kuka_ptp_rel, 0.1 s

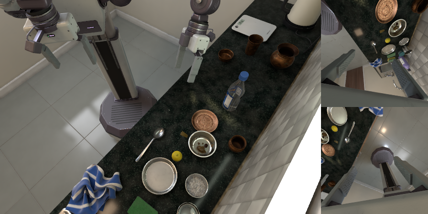R joints 139 -9 -104 75 -84 52 171, 439 82 399, 0 0 -100, 0 -100 0, 104. L joints 4 132 -27 120 -16 28 56, 419 423 271, 40 -31 -86, 91 27 32, 104. Torso joints 748. Camera 862 339 791, -50 -2 -86, 8 99 -8

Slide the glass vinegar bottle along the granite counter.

L: PTP_REL {A1 0.25, A2 -0.91, A3 -4.47, A4 -0.37, A5 5.74, A6 -2.18, A7 -8.48}
